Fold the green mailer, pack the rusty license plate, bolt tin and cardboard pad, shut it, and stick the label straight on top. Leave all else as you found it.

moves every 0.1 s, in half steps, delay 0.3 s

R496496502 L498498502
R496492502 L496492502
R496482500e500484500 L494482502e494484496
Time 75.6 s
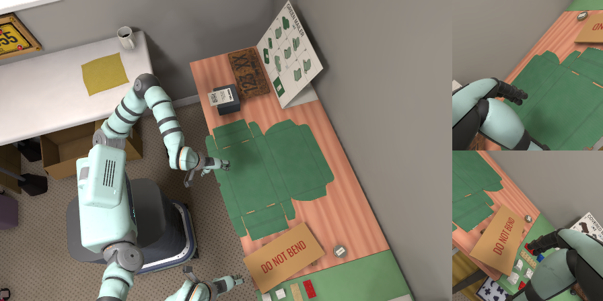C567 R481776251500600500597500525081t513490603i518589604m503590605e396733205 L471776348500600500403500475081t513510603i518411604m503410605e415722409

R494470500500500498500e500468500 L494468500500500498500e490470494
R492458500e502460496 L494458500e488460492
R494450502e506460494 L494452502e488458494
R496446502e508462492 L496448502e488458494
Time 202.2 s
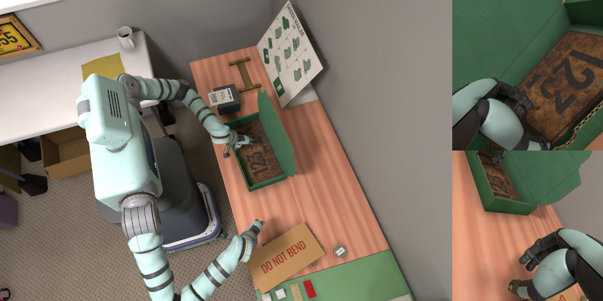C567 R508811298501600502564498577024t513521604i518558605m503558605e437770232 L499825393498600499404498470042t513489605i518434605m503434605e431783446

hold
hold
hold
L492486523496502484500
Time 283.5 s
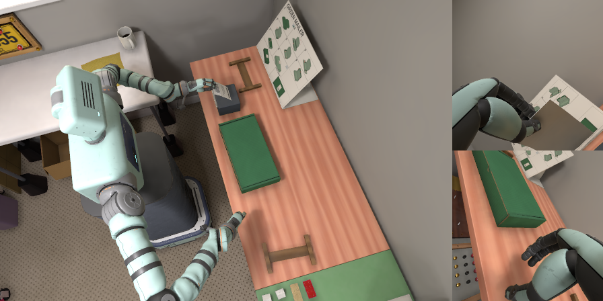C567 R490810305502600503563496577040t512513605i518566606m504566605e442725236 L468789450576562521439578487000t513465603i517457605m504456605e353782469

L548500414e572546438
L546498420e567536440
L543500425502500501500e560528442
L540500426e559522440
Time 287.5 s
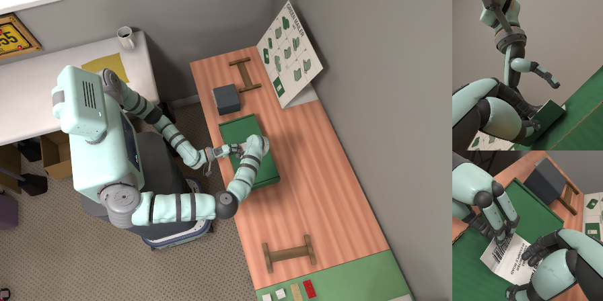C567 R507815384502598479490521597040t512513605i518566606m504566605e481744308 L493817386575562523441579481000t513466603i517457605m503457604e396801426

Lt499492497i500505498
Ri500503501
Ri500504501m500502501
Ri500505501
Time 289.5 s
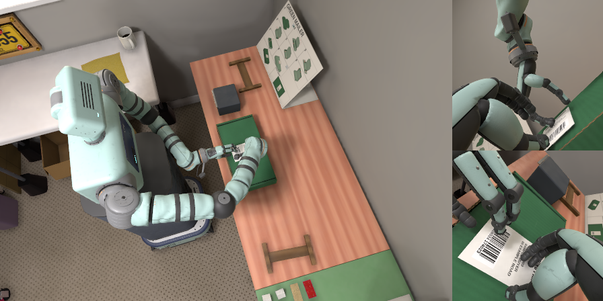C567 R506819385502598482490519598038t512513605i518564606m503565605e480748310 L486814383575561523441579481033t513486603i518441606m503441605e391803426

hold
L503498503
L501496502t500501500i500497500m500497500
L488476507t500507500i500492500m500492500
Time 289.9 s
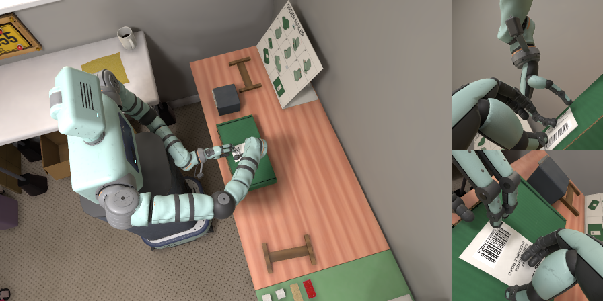C567 R506819385502598482490518598039t512513605i518565605m503566605e480748309 L485814383575562523441579481029t513482604i518441606m503441605e390803426

Ri499508500m500506501 L468450516i500492500
R495506494494502498500i499507500 L454452545
R488490490494504498500i500505501 L445472576
R468486489i500502501 L441486589e439484582
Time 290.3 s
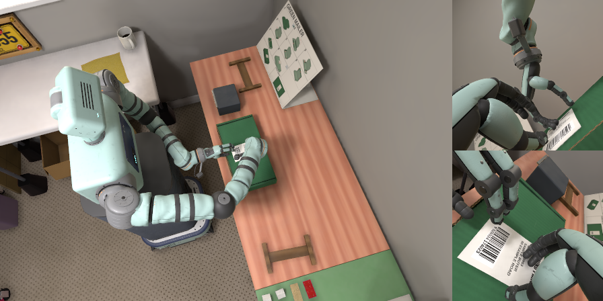C567 R506819385502598482490518598042t512513605i517570605m504566606e480748309 L483812383575562523441579481033t513483604i518438606m503438605e389803427

R446488484496502499500i501495501m500499500 L438488590e440474587
R435492481i501492500m500496499 L437486590e438466586
R435496479i501492499m500495499 L438488586e439458582
R456502485m500496499 L459492557
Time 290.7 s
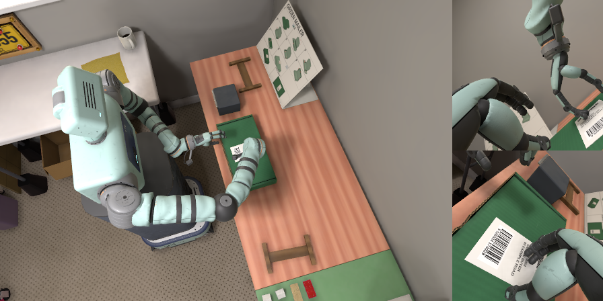C567 R503818383502598480492520598047t512513605i517575606m504571607e481745306 L472805397575562523441578481043t513488604i518433606m503433605e377802440

R483510493 L485496523
R499518498
R501522498
R499514498
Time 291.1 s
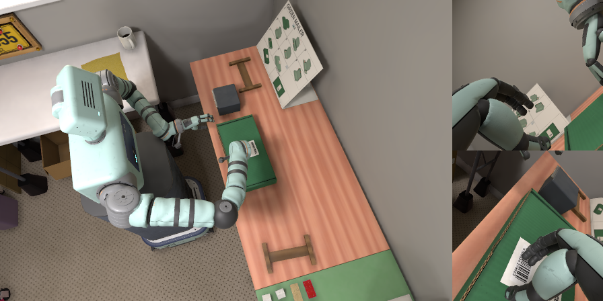C567 R491818380503598479493521598041t512513605i518566605m504567606e481742300 L460803414575562523441579481043t513488604i518433606m503433605e365794457

hold
Ri500503501m500503501
hold
R500512494i500504501m500504501
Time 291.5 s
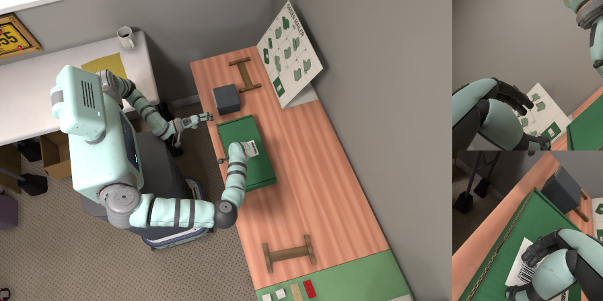C567 R491820380502598481493520598038t512513605i518563604m504564604e481744300 L460803415575562523441579481043t513488604i518433606m503433605e364794457

Ri500505502
Rm500505502
Ri501506502
Rm500505502
Rm500505501 L501500498
Ri501507500
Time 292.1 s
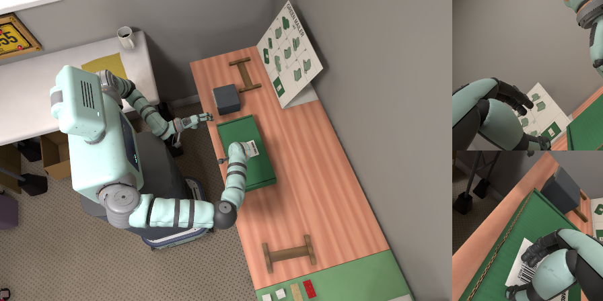C567 R491820380502598481493519598038t512513605i517563606m504565605e481744300 L460803415575562523441579481043t513488604i518433606m503433605e364794457

Ri501508500
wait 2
R507496498i501508501
R518480501i501509501m499505502
R542480512i500505500m499503501
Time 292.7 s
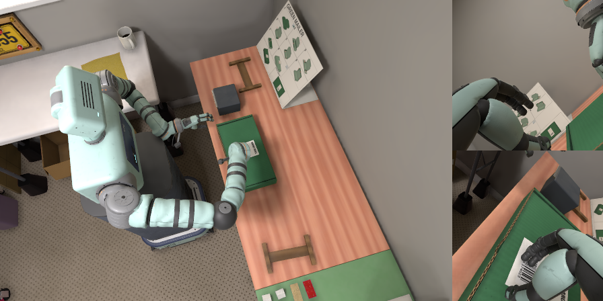C567 R491820380502598481493519598039t512513605i518564605m504565605e481744300 L460803415575562523441579481043t513488604i518433606m503433605e364794457

R563490518i499497499m500498499
R571496521i499494500m500496499
R567498519i500495500
R540502512i500497500
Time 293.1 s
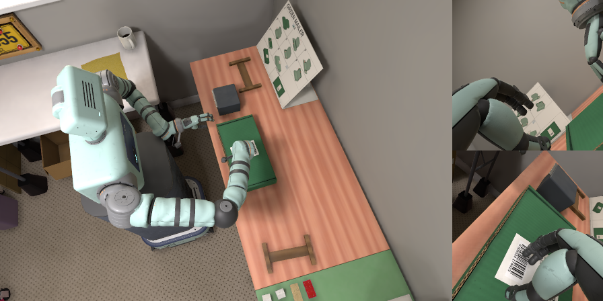C567 R498817382502598479493521598045t512513605i518572606m503570606e481744304 L461803415575562523441579481043t513488604i518433606m503433605e364794457

R512508503
R501514498
R499516498
Re498504506
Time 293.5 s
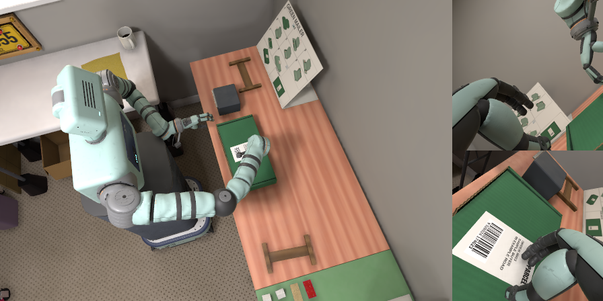C567 R509818385501598479492521597040t512513605i518566606m503566606e480747311 L460803415575562523441579481043t513488604i518433606m503433605e364794457

Rm501502500
hold
Ri500503501
hold
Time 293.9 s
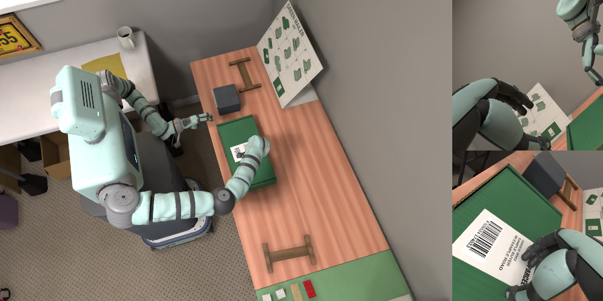C567 R509819386502598480493520598038t512513605i517564605m503564605e480748312 L460803415575562523441579481043t513488604i518433606m503433605e364794457

R498512493i500504501m500503501
R500508494 Lt500503501i500498500m500498500
R500490494i500505501 Lt500508501i500492500m500492500
R499466489t500498499i500507500m500505501 Lt500513500i500487500m500487500
R498440472t500492499i500509499m500508500 Lt500516500i500484500m500483500
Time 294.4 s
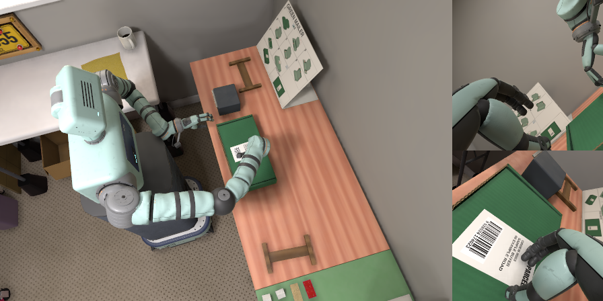C567 R509819386502598481493519598039t512513605i517564605m504565605e480748312 L460803415575562523441579481044t513489604i518432606m503432605e364794457

R494430450t500487500i500511500m500512500 Lt500515498i500486498m500485499
R491442429502506501500t501483500i500514500m500515500 L495496496
R489462416504512501500t501483499i500512500m500516500e497464408 Lm501495500
R487478409504516501500e488470403
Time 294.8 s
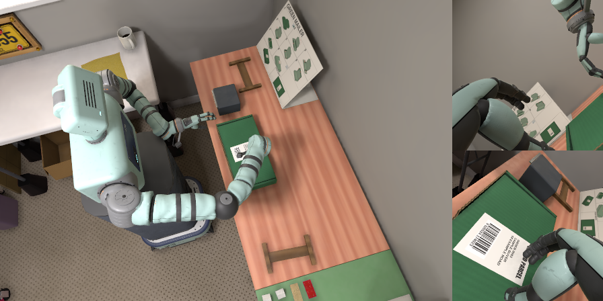C567 R509811381502598479493521598050t512509604i518572605m504572606e481743307 L461803415575562523441578481074t512504605i518416606m503418606e364794457

R486488404506518502500t500494499i500505499e480480403
R486492404506518502500
R486492404506518500500
R484492404506518500500
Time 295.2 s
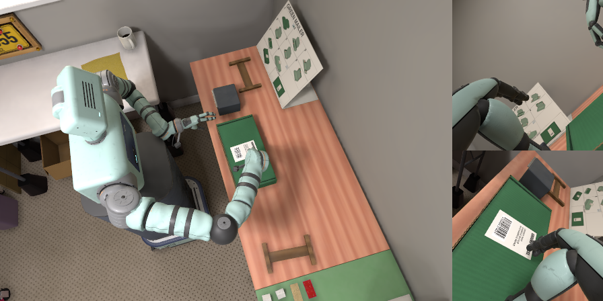C567 R507804363501598483502517598081t513491604i518587605m504589606e481735288 L460803415575562523441579481081t513510603i518415605m504410605e364795457

R484492404506518502500
R484494404506518502500
R485494406504518499500
R485492406504518499500
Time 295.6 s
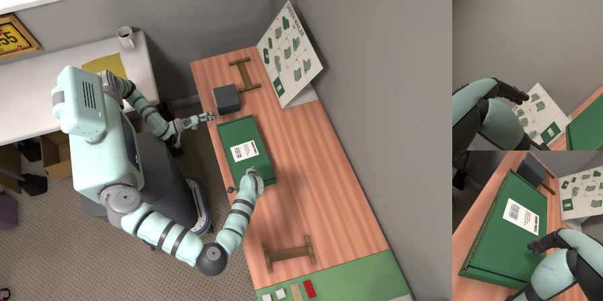C567 R504803342499599488516512598081t513490603i518589604m504590606e473731266 L460803415575562523441579481081t513510603i518415605m504410605e364795457

R487492415506516500500
R490494447504510501500
hold
hold
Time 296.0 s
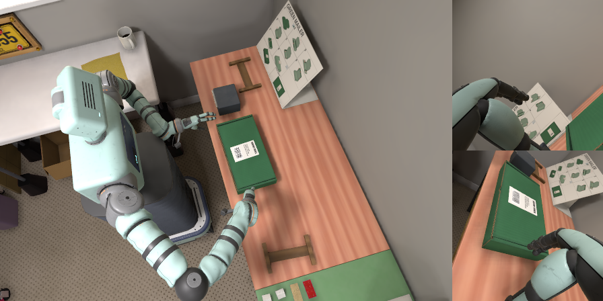C567 R501801319499600493531507595081t513490603i518589604m504590606e457725247 L460803414575562523441579481081t513510603i518415605m504410605e364795457

hold
hold
hold
L494496500
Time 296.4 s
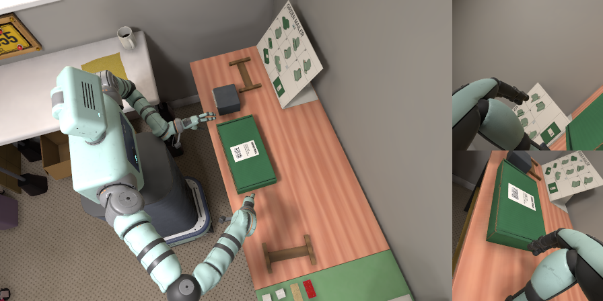C567 R501801317498600494532507594081t513490603i518589604m504590606e456725246 L460803415575562523441579481081t513510603i518414605m504410605e364795457

R496496501
hold
hold
hold
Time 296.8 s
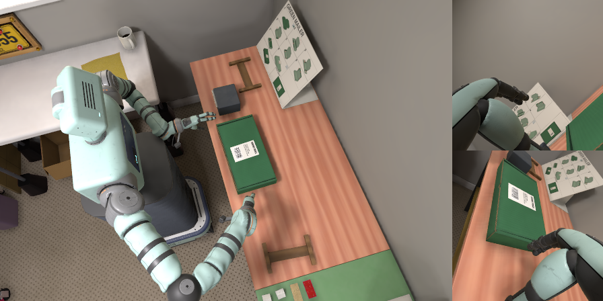C567 R501801317498600494532507594081t513490603i518589604m504590606e456725246 L460803415575562523441579481081t513510603i518414605m504410605e364795457

hold
hold
hold
Li500497499
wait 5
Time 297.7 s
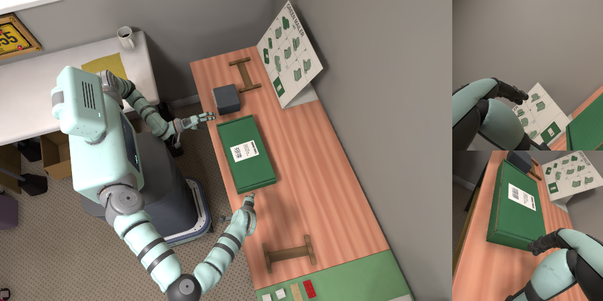C567 R501801317498600494532507594081t513490603i518589604m504590606e456725246 L460803415575562523441579481081t513510603i518412605m504410605e364795457

hold
hold
hold
hold
